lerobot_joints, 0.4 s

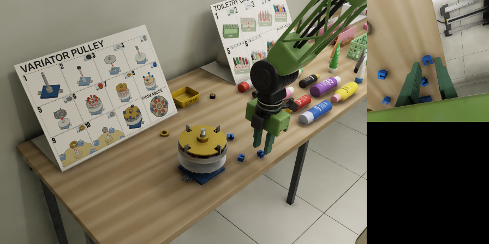R joints 10 41 108 0 31 -88, 815 -136 824, 0 0 -100, -98 21 0, 27. Torso joints 567. Base. Camera 486 640 1495, 50 -64 -58, -79 -62 0
{"j1.pos": 10.3, "j2.pos": 41.2, "j3.pos": 107.7, "j4.pos": 0.3, "j5.pos": 31.0, "j6.pos": -88.3, "grip.pos": 26, "t1.pos": 567.1, "forward.pos": 0.0, "left.pos": 0.0, "turn_left.pos": 0.0}

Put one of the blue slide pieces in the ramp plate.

{"j1.pos": 10.3, "j2.pos": 42.3, "j3.pos": 108.1, "j4.pos": 0.3, "j5.pos": 29.5, "j6.pos": -88.3, "grip.pos": 26, "t1.pos": 567.1, "forward.pos": -0.1, "left.pos": 0.0, "turn_left.pos": 0.0}
